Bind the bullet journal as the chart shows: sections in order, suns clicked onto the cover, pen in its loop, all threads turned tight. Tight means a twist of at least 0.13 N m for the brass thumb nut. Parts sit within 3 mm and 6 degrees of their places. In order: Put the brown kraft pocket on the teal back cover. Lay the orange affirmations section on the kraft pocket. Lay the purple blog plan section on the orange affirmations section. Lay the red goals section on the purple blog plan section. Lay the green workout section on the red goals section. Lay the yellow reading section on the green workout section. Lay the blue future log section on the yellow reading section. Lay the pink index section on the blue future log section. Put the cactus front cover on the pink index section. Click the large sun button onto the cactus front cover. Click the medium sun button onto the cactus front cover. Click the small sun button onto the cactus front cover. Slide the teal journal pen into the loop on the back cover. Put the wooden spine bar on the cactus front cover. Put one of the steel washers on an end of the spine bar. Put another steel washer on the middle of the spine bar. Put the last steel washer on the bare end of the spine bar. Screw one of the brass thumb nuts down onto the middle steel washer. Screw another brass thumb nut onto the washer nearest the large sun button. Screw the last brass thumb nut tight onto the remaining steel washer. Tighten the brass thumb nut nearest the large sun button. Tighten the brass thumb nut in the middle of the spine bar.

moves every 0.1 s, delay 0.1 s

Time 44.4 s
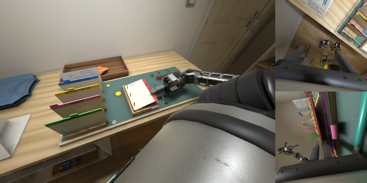C548 R518585327409524466523597509014e609546292 L411516238500600500575500566110e400486171 E459548

R523482508501499500500
R505473499505495498500
R487467489510490495504
R473471482515485493500e498490514
R466479478517482492500e494491524
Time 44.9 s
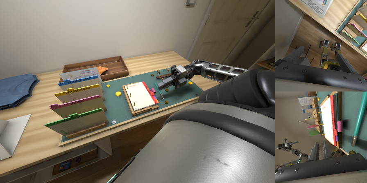C548 R524574328413530462525595518018e610543290 L411516238500600500575500566110e400486171 E459548

R464482477518481492500e490488532
R464483478518482492503e486485537
R465484479518482492500e481481542
R465485479519482492500e474477546
R465487479519481492500
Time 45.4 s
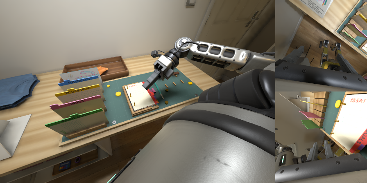C548 R506565317435557451526578557021e604535307 L411516238500600500575500566110e400486171 E459548

R465489479518482492500
R466491480518482491500
R466493481518482491503e441460540
R465495481518482492500e435457532
R465496482518482492500e430456522
